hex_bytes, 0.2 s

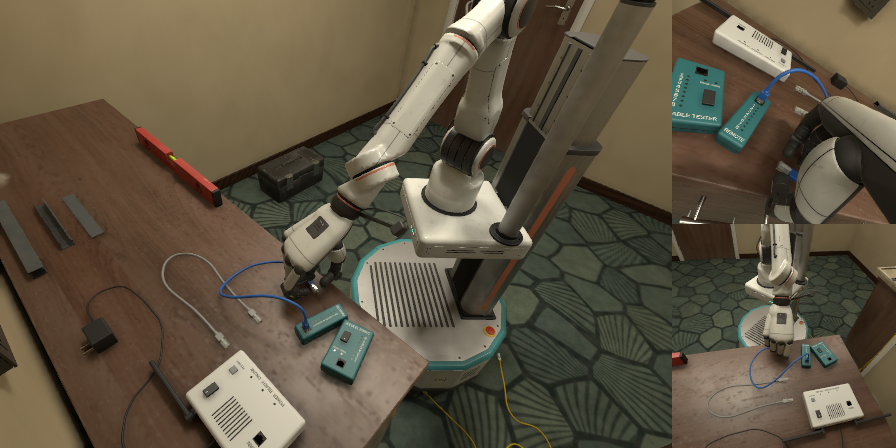R -7 621 451, 0 100 -2, -84 -1 -54, 12, tips 25 43 155, 25 90 157, 9 62 105, -14 57 94, -30 55 84. Camera 1402, 5 68 73, 100 -7 0

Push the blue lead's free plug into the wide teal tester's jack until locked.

7EA7F87E184D862810E9A800800800800800800800800800800800800800800800
